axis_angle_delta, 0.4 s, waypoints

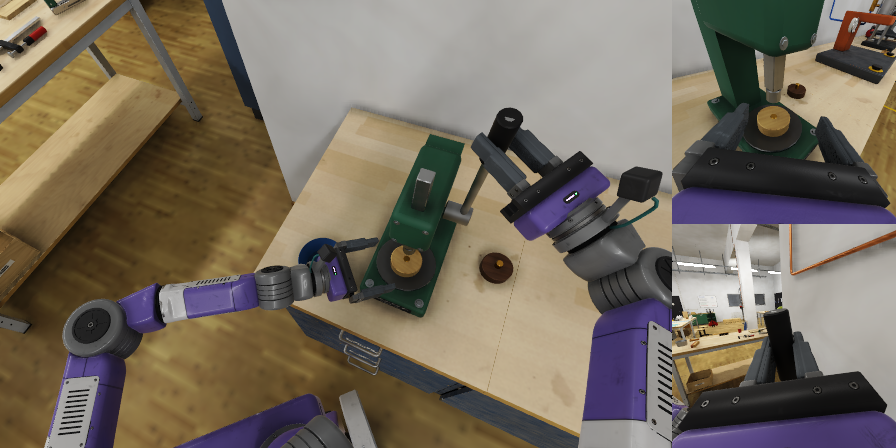R 292 -533 504, 96 24 17, 22 -97 14, 28. L 322 -403 143, -4 -96 -29, -99 7 -9, 94. Camera 64 -272 855, 47 -10 -88, -34 -94 -8

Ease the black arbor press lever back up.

right position: 3.1 -3.3 0.0; rotation: 0.52 0.44 -0.73 16.5; gripper: 0.1
left position: 1.5 -1.2 -3.2; rotation: 0.62 0.58 0.53 8.0
